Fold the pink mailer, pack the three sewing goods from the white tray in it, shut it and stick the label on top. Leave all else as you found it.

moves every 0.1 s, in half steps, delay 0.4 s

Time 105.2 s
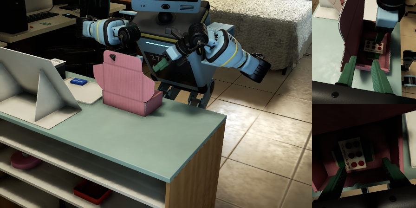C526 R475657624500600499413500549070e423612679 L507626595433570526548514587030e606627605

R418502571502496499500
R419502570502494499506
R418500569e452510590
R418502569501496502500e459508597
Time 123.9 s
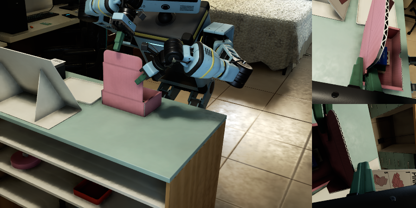C526 R466612601478579443459440432000e428592684 L488640593438570536551500586006e588631601

R517514532
R520522537498500501500
R520530537495500503500
R517536529492500506500e489500505
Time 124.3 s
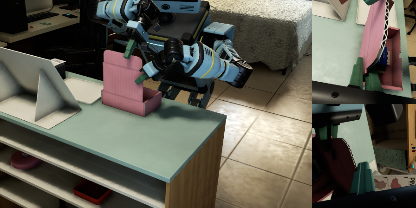C526 R476618594465574442462432437000e441592677 L488640593438570536551500586006e588631601

R512540521487500506500
R507542514482498509500
R504544509482498512500
R501532502488500508500
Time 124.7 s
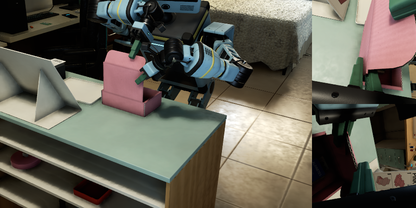C526 R480620601464571440463430439000e439592678 L489640594439570536551501586006e588631601

hold
hold
hold
L499504498499498498522
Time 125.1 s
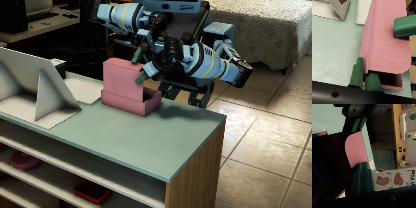C526 R483627605458558430470419450000e438593678 L489640593439570536551500586006e588631601

L499500498499498498540
L503498501500500500537
L508496504500500500500
L518494505
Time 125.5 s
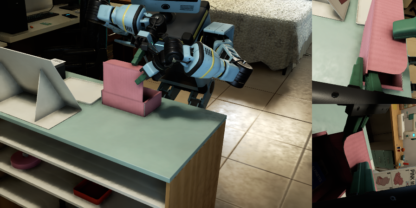C526 R483628605458558430470418451000e438593677 L489640593438570536551500586006e588631601

L528486503
L545476492496500501500
L557474484489500502506
L557502496489500495500
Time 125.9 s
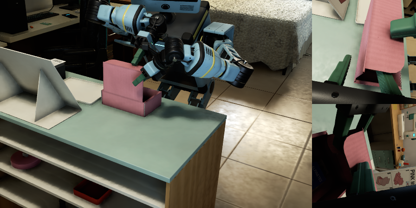C526 R483628605458558430470418451000e438593677 L490639594439571535550500586050e589631601

L552540516493500483504
L539568529496500476500e532504508
L525576534494500477500
L506580534493500478500
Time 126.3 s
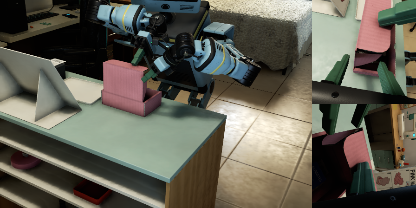C526 R483628605458558430470418450000e438593677 L500635592438572531550505586056e596630603

R498506501 L489578534492500481500
R503510508500500500500 L487564521495500489500
R509516518498500501500 L496546508
R517526532495500503500 L500526500
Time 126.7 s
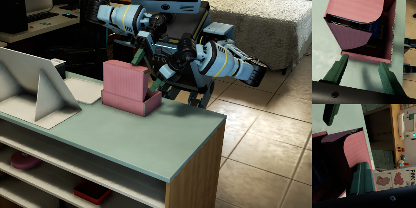C526 R483628605458558430470418450000e438593677 L507647598449581528550501586060e603631604

R522534541492500506518 L502516499501500497500
R520536537492500506500e513500494
R517534529493500504530
R515542526500500500500
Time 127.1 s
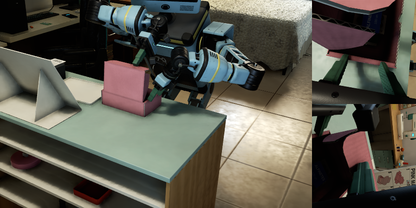C526 R485629608457556429471417452000e438593677 L505660603455586525550501587060e602635604

R513550523508500497500
R506536513
R501518502
R498508497
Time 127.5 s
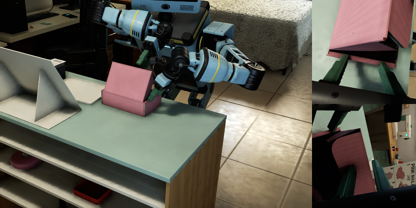C526 R489636616455550426474413458036e441593676 L505660603455586525550501587060e602635604

hold
R497510495503500498500 L502516499
R498528494508498494500 L502520499
R499546496513496491500 L502522499
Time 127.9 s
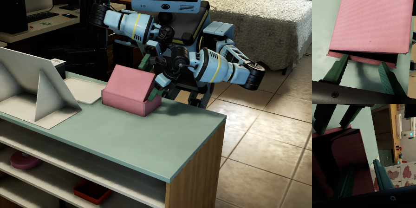C526 R491641619456552427473415455037e442596674 L505660603455586525550501587060e602635604

R502556499514498493500
R499556503514500493495
R499548503513500491500e492522496
R498538501513500491491
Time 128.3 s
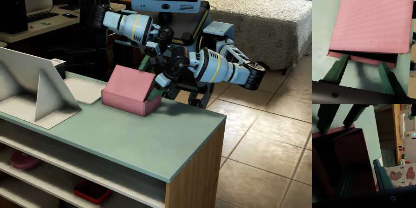C526 R491644619458556428471417452037e442598674 L505660603455586525550501587060e602635604

R498528501514500493500
R499520503514500493504
R503520505521502488500
R506522508529502483508
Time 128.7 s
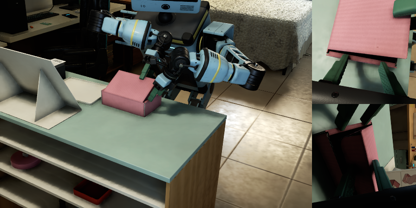C526 R493654621462565434467424444031e440603672 L505660603455586525550501587060e602635604

R506524508533500481500
R504526509533500481500
R503528508533500481500
R503528505529500483500
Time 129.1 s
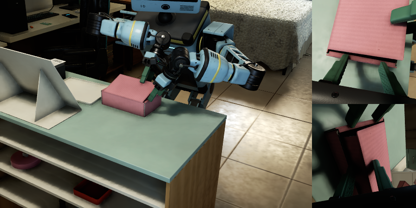C526 R494657623467575443462434435040e439606672 L505660603455586525550502587060e602635604

R501526502521500488500
R500522500513500494500e497510499 L500516500
R499514498 L497484499504500495500
R497508499503500498500 L489454505508496494496
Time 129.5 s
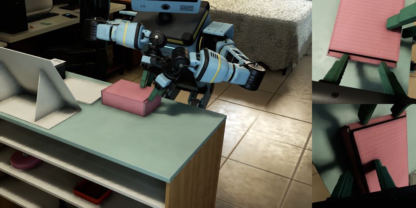C526 R495663625479590463455457422041e435612672 L505660602455586525550502587060e602635604

R485478503502500496500 L463446527513486494500e461470488
R468446509503500493493 L436464552517476493493e443474487
R441436520502498489500 L422476566522472493500e437484489
R419450530502498484493 L421478569523470494497e437486492
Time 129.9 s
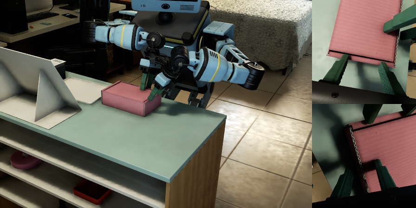C526 R495665625482593469453464419041e435614672 L505658603456586526550499587060e602634604

R407462533502498482500 L423484568524470493500e433490494
R406462531502498482495 L421482569523470494496e431488498
R407462533505496482500 L421488569523470494500e431492500
R405462534505496482495 L423492568523470494497e433490504
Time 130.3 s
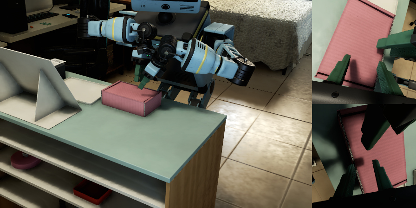C526 R485655628489595471452469418030e427611676 L491650614455584531534484593050e590629602

R405464534503498483500 L422498566524470496500e432496507
R407462533502498482495 L421498569524470496497e430494510
R407462533502498482500 L421502569524470493500e428494514
R406462531503498483495 L422498566523470494497e430494518
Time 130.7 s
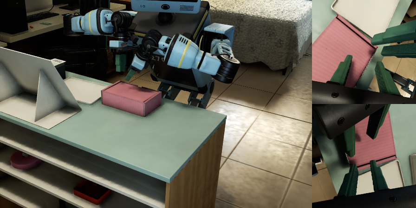C526 R465646636503596473450478416020e407613693 L474647629452581535512466593043e575627601

R404462533503498483500 L422500566523470494500e432494521
R407462533502496482500 L422500566524470496497e428492526
R407462533502496482500 L422500566524470496500e431492529
R407462533503498483490 L422500566523470494496
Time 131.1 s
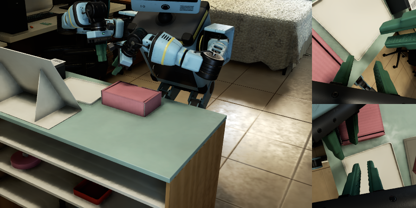C526 R444638643516595474449486415010e395616711 L457646644448576539489449586037e560625603

R406460531503498483500 L422498566523470494500
R412464530502498484500 L420500568523470494497
R446478519501498490500 L421500565524470496500e429492549
R481494508 L421500565524470496497e436490552
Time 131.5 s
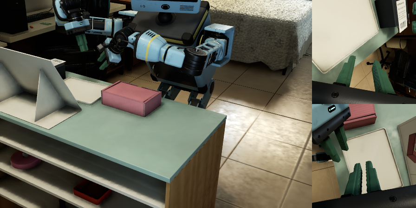C526 R424630650529593476449494414003e389618724 L440646659443571540469436571030e544623609

L426500561521470496500e435494558
R502500499e499494503 L448498544515480497500e458492542
L476500518e483496518
Le497502502
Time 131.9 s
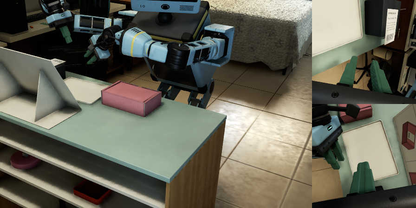C526 R409624656538590478450500413000e388618730 L422646674437567539453427549024e528622619

L502500499500498500500
L502498499
hold
hold
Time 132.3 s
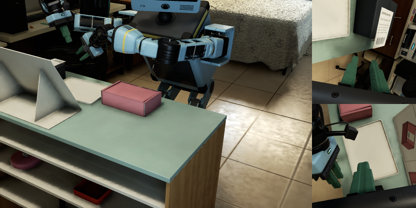C526 R409624656538590478450500413000e388618730 L413646682434565538446424537024e519620627

hold
hold
R499502498
L501500497
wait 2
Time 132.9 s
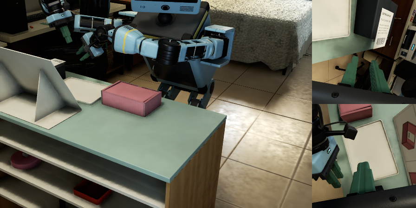C526 R409624656538590478450500413000e388618730 L413646681434565538446424536024e519621627

hold
Re501494504 L500502500e498502501
Re499492506 Le503498501
R500502500
Re500492507 Le501494502
Re499486510 L500504500e501492502
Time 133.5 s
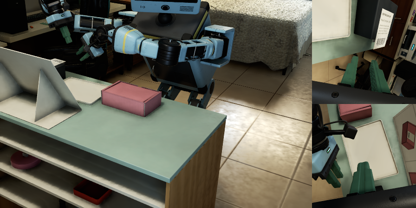C526 R409624656538590478450500413000e388618730 L413646681434565538446424536024e519621627

Re499482510 Le504486502
Re499484510 Le504486502
Re501482512 Le504484502
Re501482512 L500504500e502488503
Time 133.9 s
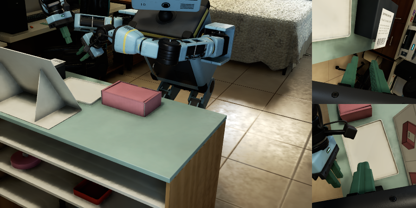C526 R409624656538590478450500413000e388617731 L413647681434565538446424536024e519620627

Re501480512 Le505484504
Re501478512 L501502502e503482505
Re501476512 Le503482505
Re501476512 Le503484505
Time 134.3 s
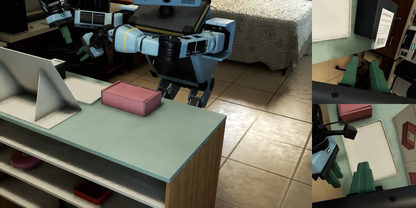C526 R409624656538590478450500413000e388613733 L413647681434565538446424536024e520617628

R499502498e501476512 Le503482505
Re502476511 L500500500502502499500e503482505
Re501478509 Le504486507
Re502474511 L501500502500500500500e503482508
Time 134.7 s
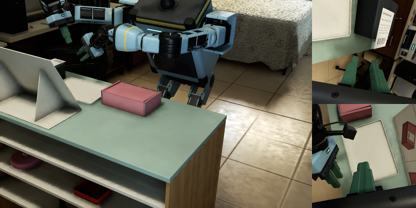C526 R409624656538590478450500413000e388608736 L413647681434565537446424536024e520613629

Re502472511 L501500502e503478508
Re504474509 L500500500e503480508
R500498500e504474509 Le504482509
Re503474508 L500498500e504484509
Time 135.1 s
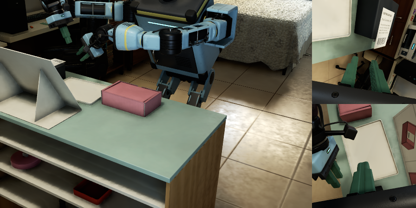C526 R409624656538590478450500413000e389603738 L413647681435565538446424536024e521610630

Re502480506 Le503488508
R500500500
Re501492502 L500498500e501494502
Le501494502
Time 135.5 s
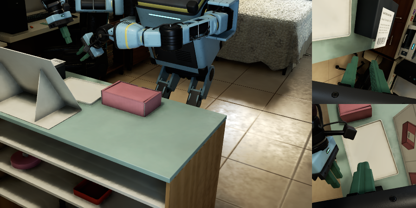C526 R409624656538590478450500413000e389597740 L413647681434565538446424536024e521605632

hold
L501500502
hold
hold
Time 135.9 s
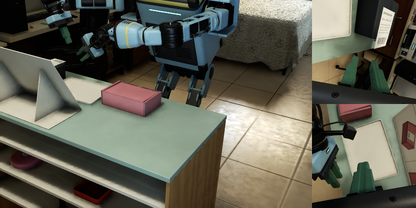C526 R409624656538590478450500413000e390594741 L413647681434565538446424536024e522604633

hold
B500496500
B499489500
B499480499
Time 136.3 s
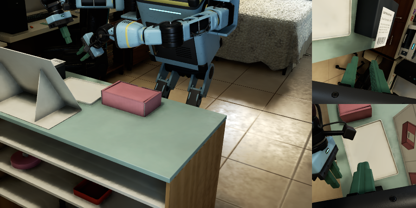C526 R409624656538590478450500413000e390594741 L413647681434565538446424536024e522603633

B499474499
B498471499
B498472499
B498475499
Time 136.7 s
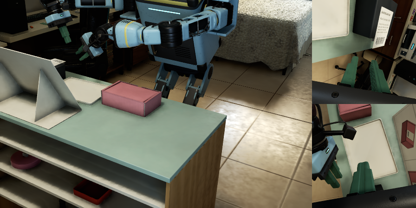C526 R407624657537590478450500413000e388594742 L411646682434565538446424536024e520603634

B499481499
B500490500
hold
hold
